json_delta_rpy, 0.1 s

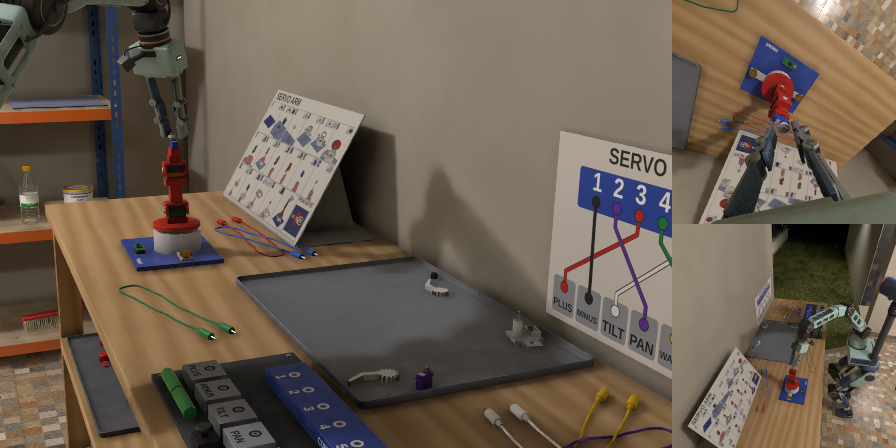R 510 475 275, 21 19 -96, -68 74 0, 29. Base. Camera 92 -1302 540, 39 88 -25, 91 -40 1

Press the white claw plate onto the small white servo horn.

{"arm": {"position": {"x": 1.4, "y": -6.3, "z": 9.9}, "rotation": {"roll": 0.0, "pitch": 0.0, "yaw": 0.2}}}
